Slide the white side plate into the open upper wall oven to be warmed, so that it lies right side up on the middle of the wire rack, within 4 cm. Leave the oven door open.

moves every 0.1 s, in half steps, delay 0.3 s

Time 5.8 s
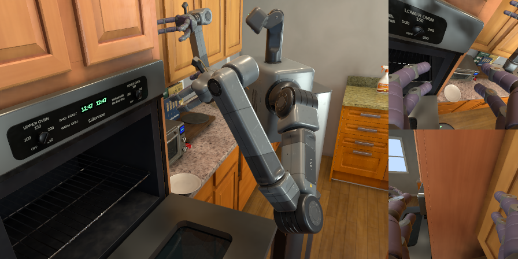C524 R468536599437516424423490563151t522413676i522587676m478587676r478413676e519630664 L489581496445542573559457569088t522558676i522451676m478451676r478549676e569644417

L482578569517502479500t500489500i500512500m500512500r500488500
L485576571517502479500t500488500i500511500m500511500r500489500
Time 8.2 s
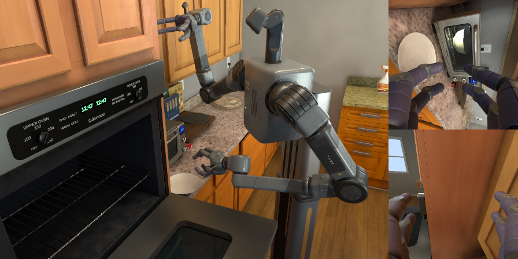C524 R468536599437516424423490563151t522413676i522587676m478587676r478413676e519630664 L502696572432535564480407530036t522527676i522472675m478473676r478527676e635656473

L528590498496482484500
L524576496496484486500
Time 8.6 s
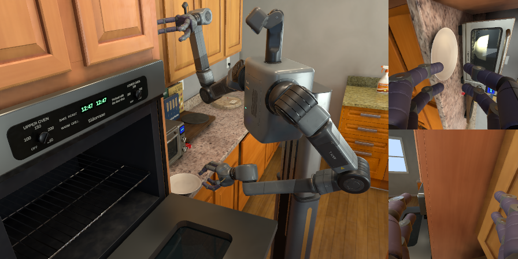C524 R468536599437516424423490563151t522413676i522587676m478587676r478413676e519630664 L509720572427546551463411527036t522527676i522472675m478473676r478527676e640653482

L506520497499496496500
L502504498500498498500
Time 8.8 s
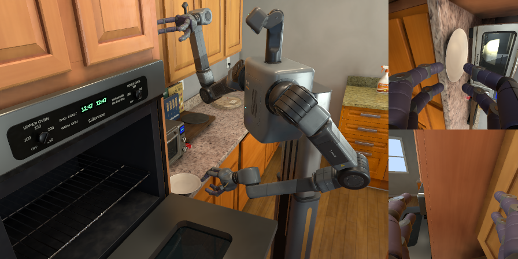C524 R468536599437516424423490563151t522413676i522587676m478587676r478413676e519630664 L510725572427548548460412527036t522527676i522472675m478473676r478527676e640653485

hold
L500500500
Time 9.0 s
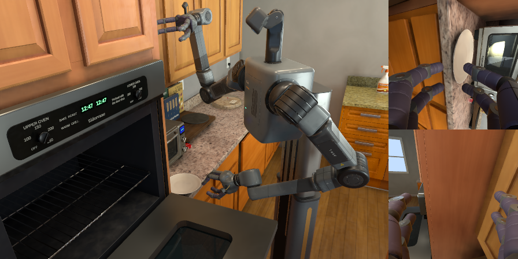C524 R468536599437516424423490563151t522413676i522587676m478587676r478413676e519630664 L511727572427549547459413526036t522527676i522472675m478473676r478527676e640653485

L498502500
L492514503
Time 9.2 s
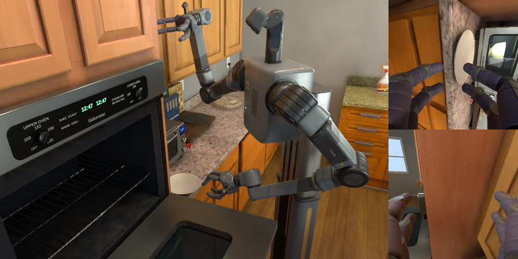C524 R468536599437516424423490563151t522413676i522587676m478587676r478413676e519630664 L511727572426549546458413526036t522527676i522472675m478473676r478527676e641652486

L485528506
L472532514
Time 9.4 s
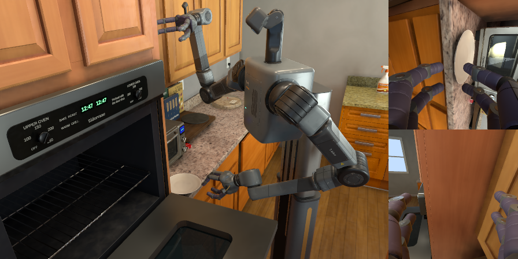C524 R468536599437516424423490563151t522413676i522587676m478587676r478413676e519630664 L511728572426549546458413526036t522527676i522472675m478473676r478527676e641652487

L463530522500500498500
L457526525
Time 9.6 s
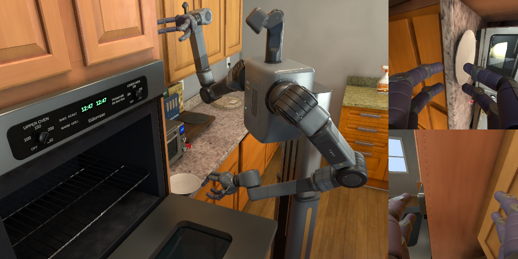C524 R468536599437516424423490563151t522413676i522587676m478587676r478413676e519630664 L509731572426549546458413526036t522527676i522472675m478473676r478527676e638655486

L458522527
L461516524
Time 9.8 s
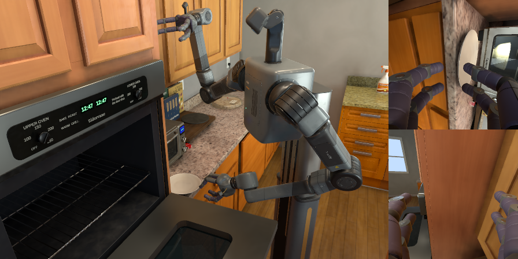C524 R468536599437516424423490563151t522413676i522587676m478587676r478413676e519630664 L504735575427550546458413526036t522527676i522472675m478473676r478527676e634658489

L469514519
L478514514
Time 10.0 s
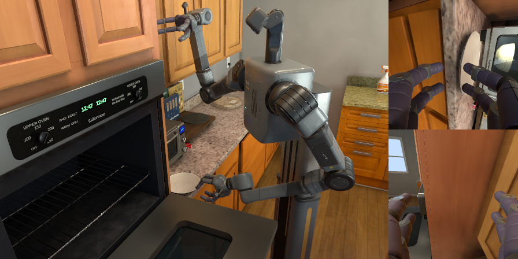C524 R468536599437516424423491563151t522413676i522587676m478587676r478413676e519630664 L499737579427550546458413526036t522527676i522472675m478473676r478527676e629661492

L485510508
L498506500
